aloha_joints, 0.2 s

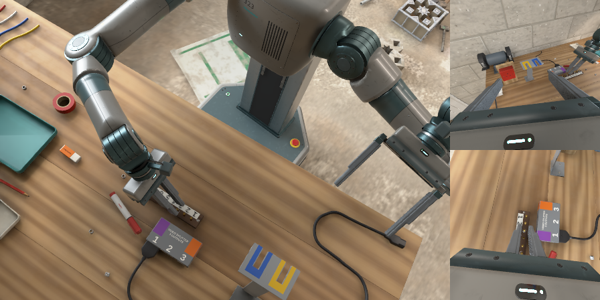R joints 77 13 -68 85 -90 81 152, 627 115 54, -6 49 -87, 99 12 0, 18. L joints 9 69 55 140 -90 96 31, 431 464 312, 87 -14 -48, -14 -99 4, 128. Torso joints 605. Base. Camera 828 334 1079, -37 -20 -91, -62 78 8
[0.165, 1.213, 0.957, 2.440, -1.577, 1.669, 0.549, 1.00, 1.351, 0.219, -1.195, 1.481, -1.576, 1.408, 2.653, 0.14, 0.605, 0.000, 0.000, 0.000]

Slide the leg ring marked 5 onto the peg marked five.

[0.165, 1.213, 0.956, 2.440, -1.577, 1.668, 0.549, 1.00, 1.331, 0.214, -1.206, 1.478, -1.594, 1.389, 2.648, 0.14, 0.605, 0.000, 0.000, 0.000]
